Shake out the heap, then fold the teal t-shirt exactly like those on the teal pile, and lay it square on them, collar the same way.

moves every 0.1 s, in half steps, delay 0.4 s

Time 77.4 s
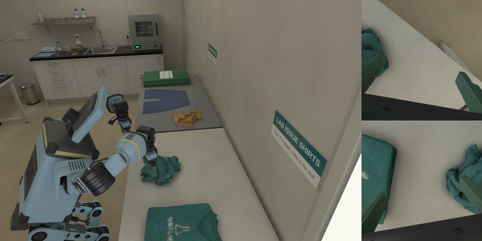C530 R456704477501600500449500586110e420652407 L406710561499600500449499586110e356667618

hold
B502502496
B507507484
B514514469
B520521455
B526526444
B530529436
B531530432
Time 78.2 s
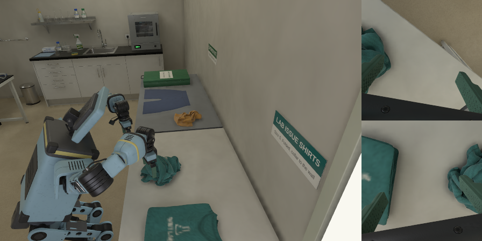C530 R456704475501600500452500588110e419652407 L409710560499600501452499588110e359667619

B531530432
B529528436
B526525444
B521520455
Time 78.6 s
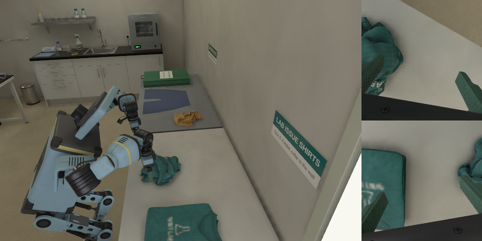C530 R455704467501600500468500595110e407652406 L424710560499600501469499595110e383667625

B514514468
B507507483
hold
hold
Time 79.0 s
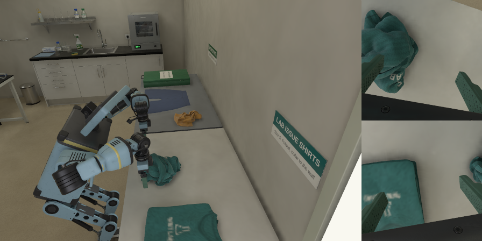C530 R452704459501600500486500599110e393652408 L439710556499600501487499599110e412667628

hold
hold
hold
L519500498
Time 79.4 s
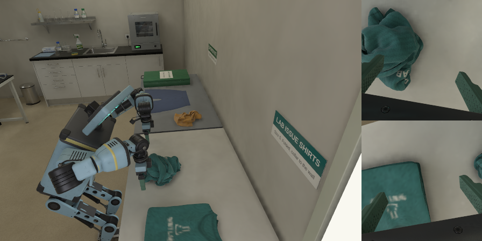C530 R451704457501600500491500600110e389652409 L443710554499600501491499600110e422667627

L539502494
L560508492
L577514491
L582520489
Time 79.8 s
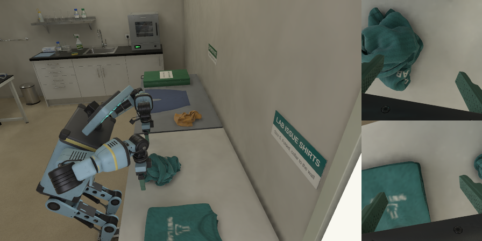C530 R451704457501600500491500600110e389652409 L443710554500600501491499600110e421667627

L580524490497500499500
L579530490e517518462
L579536490
L574540490
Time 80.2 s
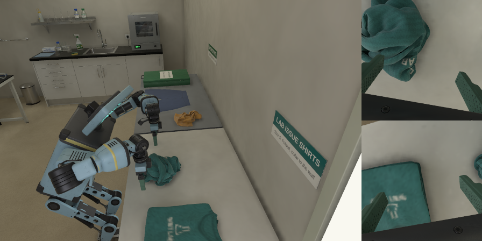C530 R451704457501600500491500600110e389652409 L457712552499600501491499600110e425670622

L570546492
L560548492
L548546495
L533538497
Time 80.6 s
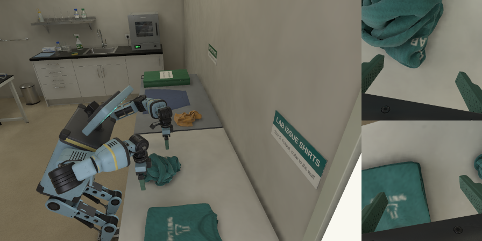C530 R451704457501600500491500600110e389653409 L475720550499600500491500600110e429674613

L523530497
L512516497
hold
hold
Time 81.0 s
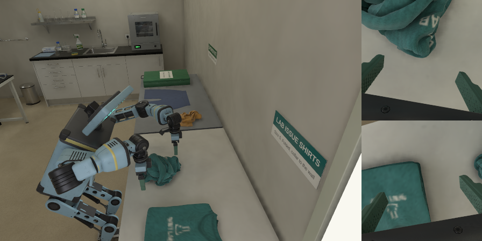C530 R451704457501600500491500600110e389653409 L487729549499600500492500600110e432681604

L499514498
L499532494
L501552491502500499500
L500562489
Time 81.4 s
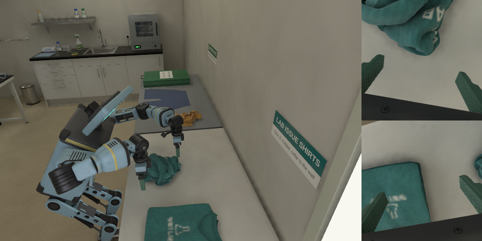C530 R451704457501600500491500600110e389653409 L489732548500600500492500600110e433684601

L499568494
L499570498
L500570500
L501566502
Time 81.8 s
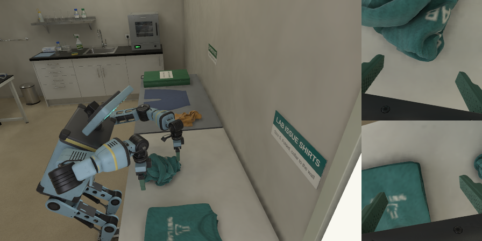C530 R451704457501600500491500600110e389653409 L489741547500600500492500600110e433687601

L500552500
L500534500
L500516500
hold
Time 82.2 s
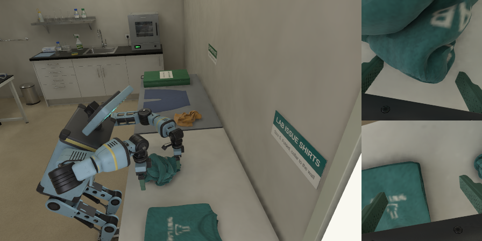C530 R451704457501600500491500600110e389653409 L488756547500600500492500600110e434695601

hold
L500500500500500500478
hold
hold
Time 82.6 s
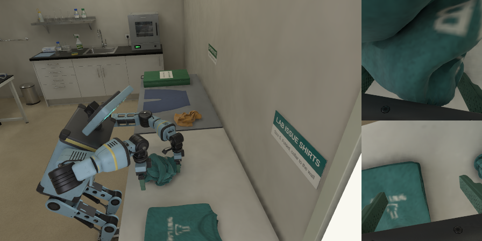C530 R451704457501600500491500600110e389653409 L488763547500600500492500600110e434699601

hold
L500500500500500500478
hold
hold
hold
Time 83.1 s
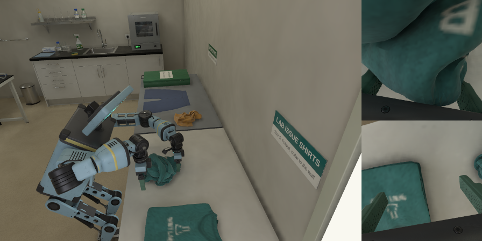C530 R451704457501600500491500600110e389653409 L488763547500600500492500600088e434699601

L500500500500500500490
L500500500500500500490
L500500500500500500490
L500500500500500500490
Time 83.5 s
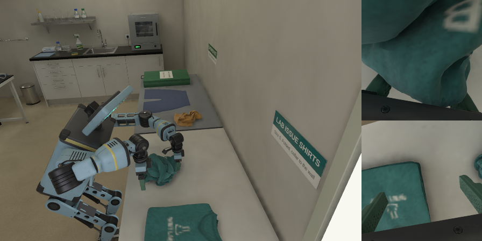C530 R451704457501600500491500600110e389653409 L488763547500600500492500600066e434699601

L500500500500500500497
hold
hold
hold
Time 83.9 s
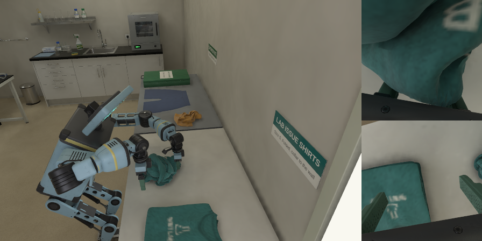C530 R451704457501600500491500600110e389653409 L488763547500600500492500600046e434699601

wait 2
L500500500500500500490
L500500500500500500490
L500500500500500500490
L500500500500500500490
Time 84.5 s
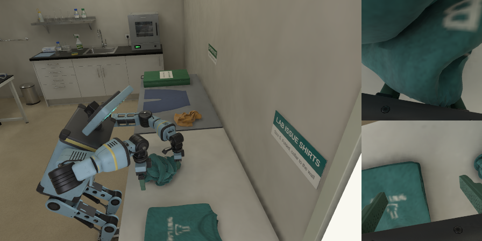C530 R451704457501600500491500600110e389653409 L488763547500600500492500600044e434699601

L500500500500500500493
hold
hold
hold
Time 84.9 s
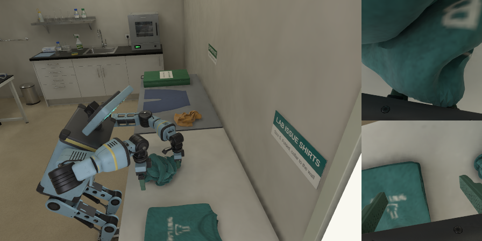C530 R451704457501600500491500600110e389653409 L488763547500600500492500600024e434699601

L500500500500500500490
L500500500500500500490
L500500500500500500494
L500500500500500500494
L500500500500500500495
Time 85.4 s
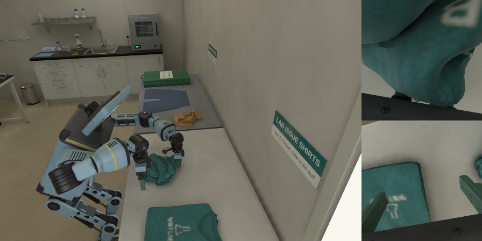C530 R451704457501600500491500600110e389653409 L488763546500600500492500600021e434699601

L500500500500500500495
L500500500500500500495
hold
hold
L496480502500500496500
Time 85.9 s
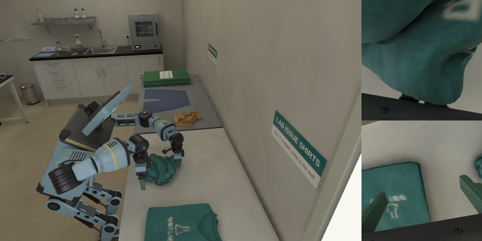C530 R451704457501600500491500600110e389653409 L488762546500600500492500600009e434699601

L492456501501500491500e498464520
L488428503502500488500
L484410504500498485500
L487400505501498482500
L492398508502500480500
L499398509503500477500
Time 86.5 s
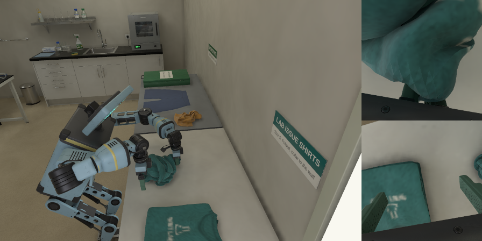C530 R451704457501600500491500600110e389652409 L487756547505600501492500600009e434696604

L504398509502500475500
L507398512503500471500
L510398513502500469500e474440520
L512396512504500468500
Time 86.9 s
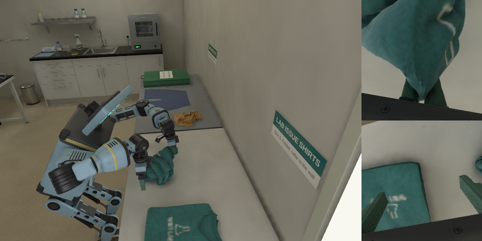C530 R451704457501600500491500600110e389652409 L485734548520598502491500600009e431682611

L513398514503500466500
L514398513502500464500
L514396513503498466500
L514394512503498466500
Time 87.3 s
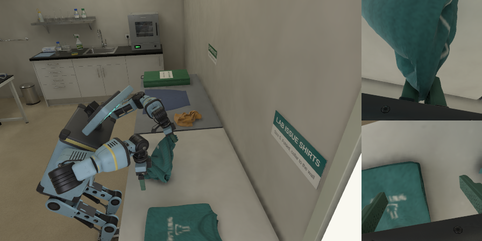C530 R451704457501600500491500600110e389652409 L487711551542591503491500600009e426670615

L512394512503500466500e484478509
L512394512503500466500e497498508
L514396513504500468500e502504504
L516396513504500468500e497496499
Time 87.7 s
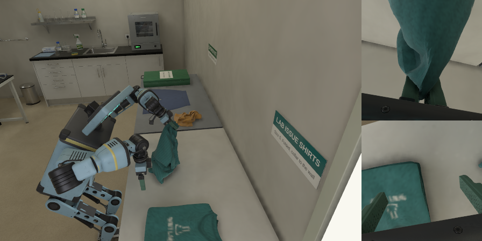C530 R451704457501600500491500600110e389652409 L490688554564577506491500600009e421659618

L515394511503500466500e495492498
L514392512502498464500e496492495
L514392512503498466500e493488494
L514392513503500466500e497492493
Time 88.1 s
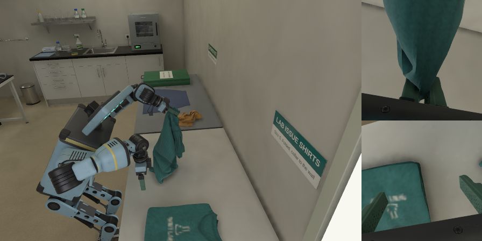C530 R451704457501600500491500600110e389652409 L493665556581558507492500600009e419657620

L514392512503500466500e497492493
L515394511503500466500
L515394509503500466500
L513406510504500468500
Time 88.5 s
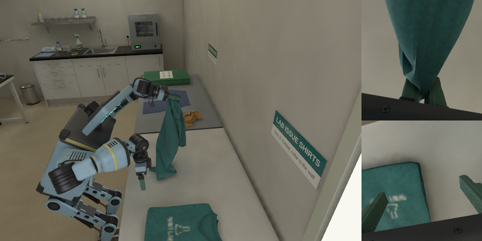C530 R451704457501600500491500600110e389652409 L497641559593536508491500600009e418655619

L510416509503500472500
L509436507501500478500
L506454504500500485500
L503476503501500491500
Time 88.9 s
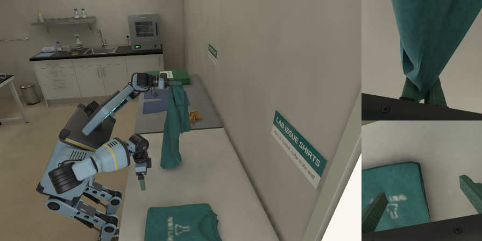C530 R451704457501600500491500600110e389652409 L500618561599511508492500600009e416651616

hold
L500500500
hold
hold
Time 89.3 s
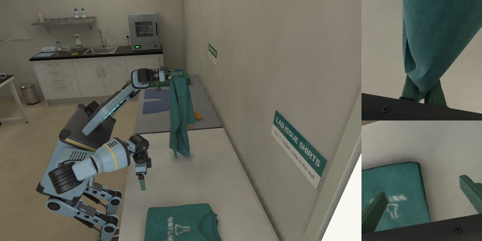C530 R451704457501600500491500600110e389652409 L502605562600497508492500600009e414648614

L500500500
hold
hold
L500498500
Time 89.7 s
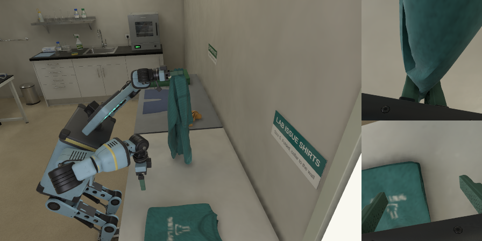C530 R451704457501600500491500600110e389652409 L502605562600496508492500600009e414648614

R500492500 L498492501
R500480500e495478504 L496478500e492478497
R498468501e493462505 L496466500e488460498
R498458501e493454505 L496456500e488452497
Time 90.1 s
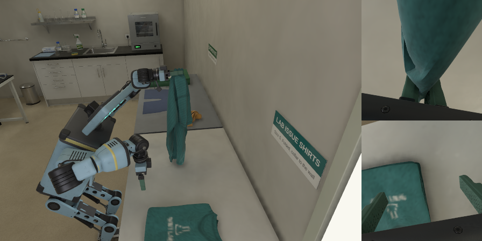C530 R451704457501600500491500600110e389652409 L502605562600496508492500600009e414648614

R497452499500500500500e492452506 L497450499e488452492
R500450500e492450506 L497448499499500498500e487452490
R500454500e493454505 L497452499e489456494
R500458500499500498500e493456505 L498456501e491458495
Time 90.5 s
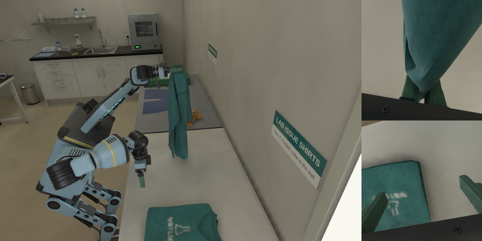C530 R451698457501600500491500600110e388648410 L501599562600496508492500600009e413644613

R500462500e494458502 L498460501e492458497
R500460500e494456502 L497460499e492458497
R500456500e493454505 L497456499e490454496
R499456498e493452505 L497454499e489454494
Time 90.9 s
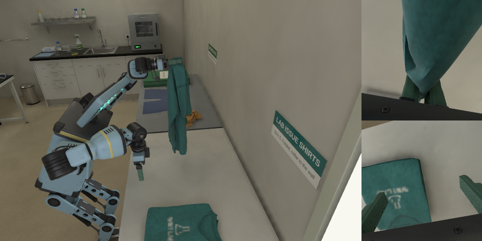C530 R451687457501600500491500600110e387637411 L501588562600495508492500600009e410633612

R497456499e493452503 L497456499e489454494
R498458501e493450505 L497456499e488454497
R500456500502500499500e492448506 L496454502e485452495
R500458500e492450506 L498458501e485454495
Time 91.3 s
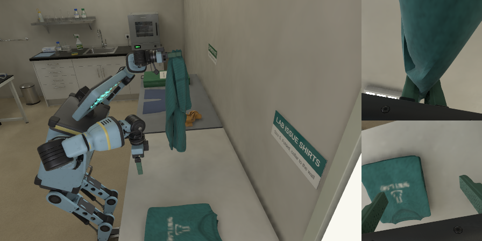C530 R451678457502600500491500600110e386627412 L500578562600495508492500600009e408624611

R498460501e494452507 L498462501499500498500e485456495
R500464500e494454507 L500464500e484458494
R500466500e495454509 L503466501e485460491
R502468499498500501500e498454510 L504470500501500502500e486462488
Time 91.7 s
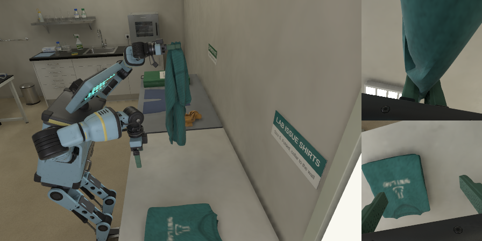C530 R451668457502600500491500600110e384616414 L499568562600495508492500600009e405613610

R502478499e500456511 L509482501e485464489
R504492500501500502500e503472507 L513498501501500502500e490476491
R504506500 L513512501499500503500
R502508499
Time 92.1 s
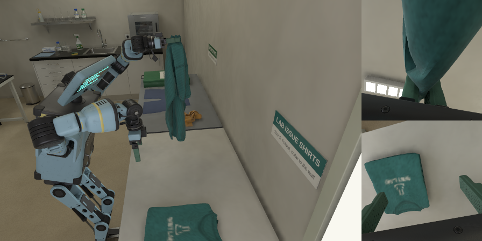C530 R450660457502600500491500600110e383606415 L500560562599494509491501600009e402604608

R500498500500500500500 L500496500500500500500
hold
hold
hold
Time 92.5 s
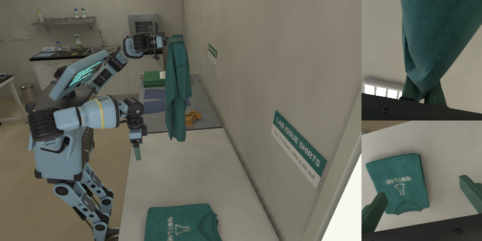C530 R451660457500600500491500600110e384600417 L503561562600497508492500600009e400599606

hold
hold
hold
hold
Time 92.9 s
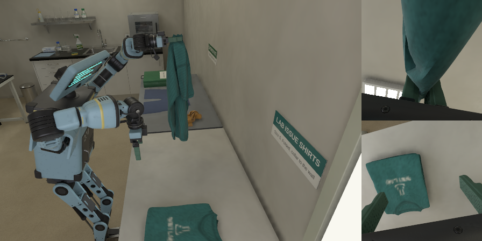C530 R451659457501600500491500600110e384600417 L502560562600496508492500600009e400599606

hold
hold
hold
hold
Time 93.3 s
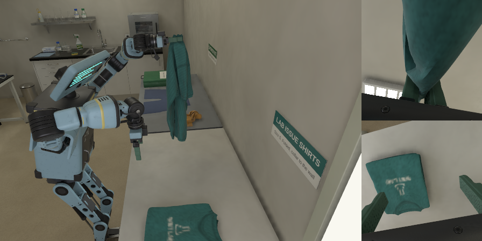C530 R451659457500600500491500600110e384600417 L502560562600496508492500600009e400599606

hold
hold
hold
hold
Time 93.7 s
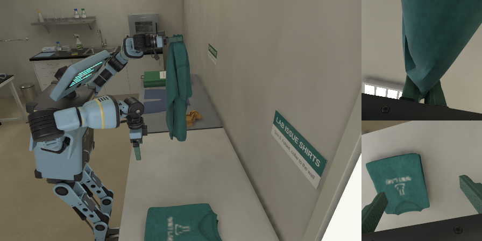C530 R451659457501600500491500600110e384600417 L502560562600496508492500600009e400599606

hold
hold
hold
hold
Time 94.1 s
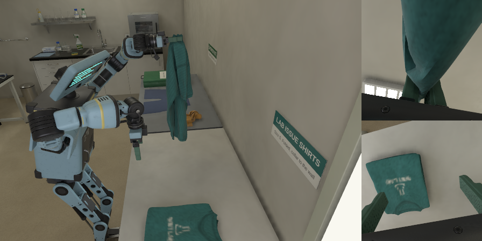C530 R451659457501600500491500600110e384600417 L502560562600496508492500600009e400599606

hold
hold
hold
hold
hold
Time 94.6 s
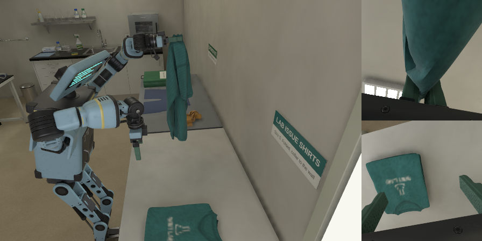C530 R451659457501600500491500600110e384600417 L502560562600496508492500600009e400599606

hold
hold
hold
hold
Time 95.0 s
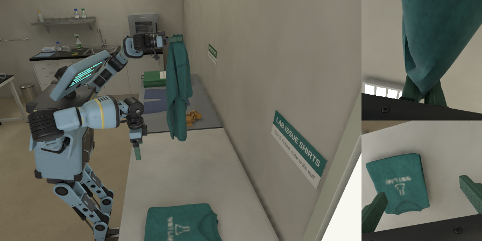C530 R451659457501600500491500600110e384600417 L502560562600496508492500600009e400599606

L534548503
L559594505
L526606504
L469586498
L435548495
L423472493
L441414495
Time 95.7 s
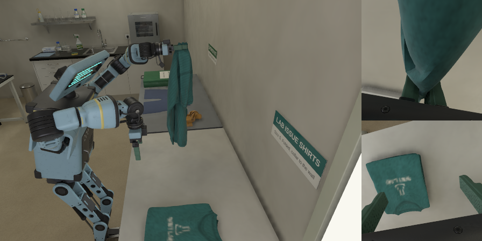C530 R451659457501600500491500600110e384600417 L509573563600496509491500600009e404604608

L494408496
L541424500
L561456505
L569526508
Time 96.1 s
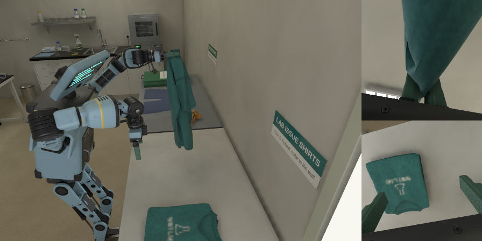C530 R451658457501600500491500600110e384600417 L496575562600495508492500600009e401604618

L553584508
L503596503
L455582497
L433528496
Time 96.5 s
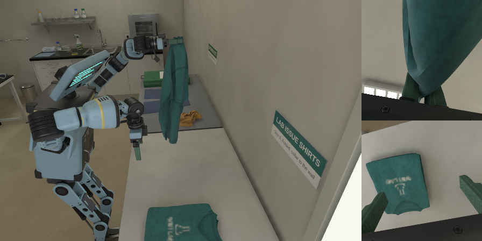C530 R451659457501600500491500600110e384600417 L504563562600497509491500600009e400600608

L425450493
L454406494
L510414498
L549428503
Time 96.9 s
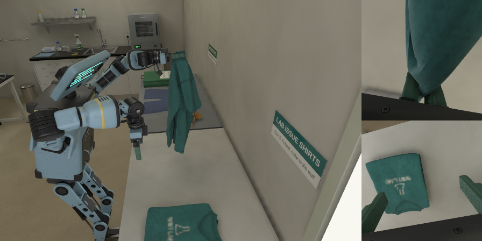C530 R451659457501600500491500600110e384600417 L503583563600496508492500600009e404606616

L563476506
L570550507
L541594504
L486592502
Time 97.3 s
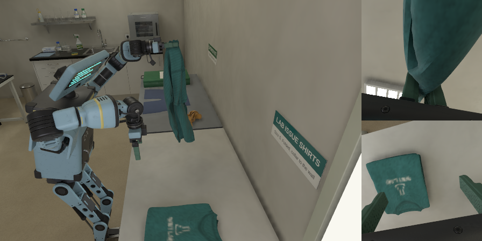C530 R451659457501600500491500600110e384600417 L498565562600497509491500600009e399600613

L445572499
L430506495
L431432492
L469404494
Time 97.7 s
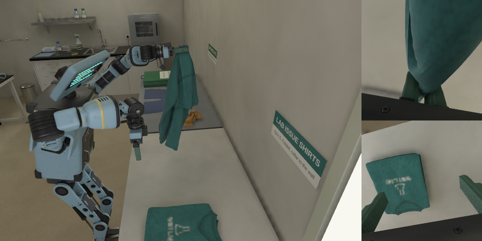C530 R452659457500600500491500600110e384600417 L508576563600496508492500600009e404605609

L523418499
L552430504
L536454504
hold
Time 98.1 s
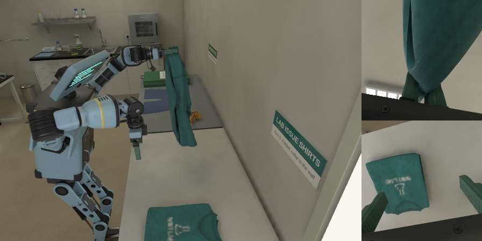C530 R451658457501600500491500600110e383600417 L495572562600496508492500600009e400602618

hold
hold
hold
hold
